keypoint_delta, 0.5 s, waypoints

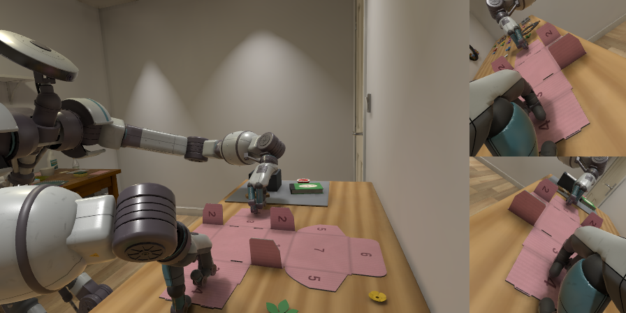R -98 349 516, 5 99 11, 34 -12 93, 21, tips 24 29 133, 25 87 135, 9 54 93. L 60 350 961, -4 99 -11, 33 12 94, 21, tips 24 -29 133, 25 -87 135, 8 -54 93. Base. Camera 351, -1 16 99, 100 6 0

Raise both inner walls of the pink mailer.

R510498528490494471483507451t500501500i500499500m500500500 L490499473510495528517507548t499499499i501501500m501500501 B500500500
